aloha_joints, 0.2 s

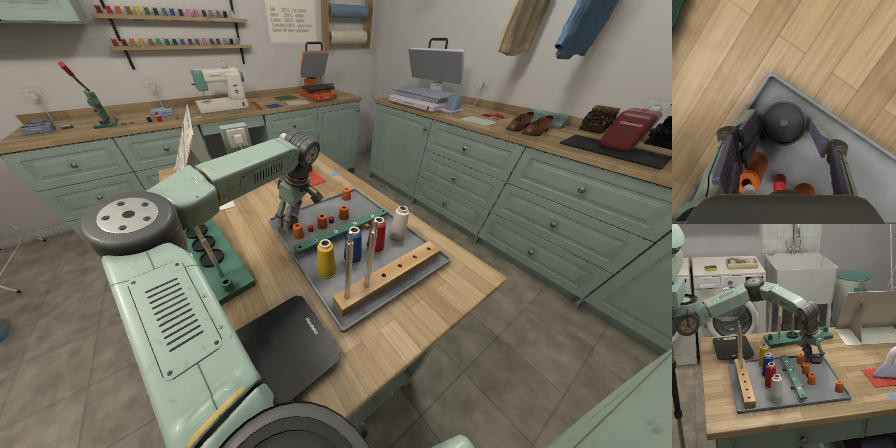R joints -26 108 93 86 87 92 78, 811 -128 912, 20 19 -96, 68 -73 0, 65. Torso joints 617. Base. Head -24 40. Camera 234 -34 1357, 70 -31 -64, -40 -91 0
[-0.454, 1.889, 1.619, 1.506, 1.527, 1.608, 1.357, 0.54, 0.617, 0.000, 0.000, 0.000, -0.416, 0.697]

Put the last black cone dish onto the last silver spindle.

[-0.455, 1.886, 1.622, 1.508, 1.529, 1.604, 1.355, 0.54, 0.617, 0.000, 0.000, 0.000, -0.414, 0.696]
